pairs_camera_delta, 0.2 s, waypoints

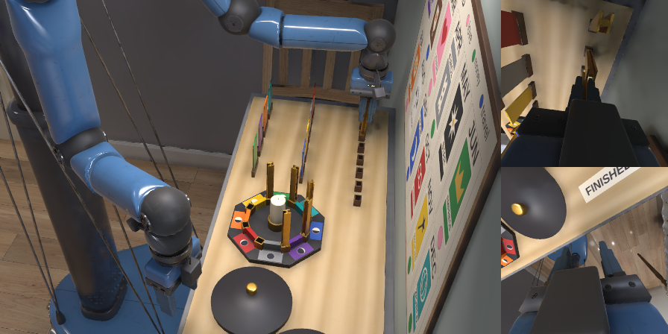R -127 228 1027, 1 72 69, -50 60 -62, 54. L 287 -129 1436, 1 72 69, 98 12 -14, 10. Base. Camera 989, 0 -72 -69

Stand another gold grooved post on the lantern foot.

L: position x=+0 y=-3 z=-3 grip=-10 | base forward=+0 left=+0 turn_left=+0.0
